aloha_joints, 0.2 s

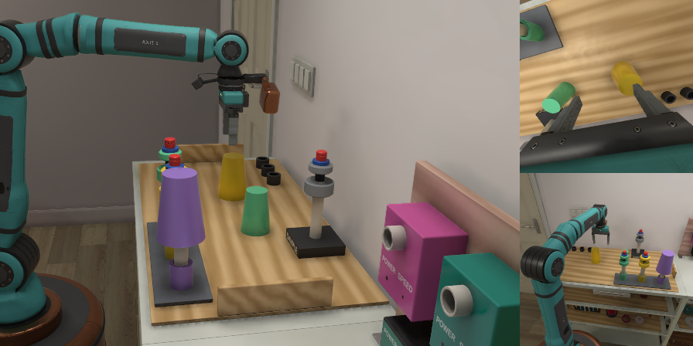R joints -21 1 92 0 87 -9, 629 216 1021, 0 0 -100, -50 86 0, 92. Base. Camera 1163 -1150 1436, -29 90 -33, 95 32 4
[-0.365, 0.016, 1.612, -0.004, 1.511, -0.163, 0.84, 0.000, 0.000, 0.000]

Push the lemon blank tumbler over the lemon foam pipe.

[-0.445, 0.035, 1.642, 0.002, 1.460, -0.082, 0.84, 0.000, 0.000, 0.000]
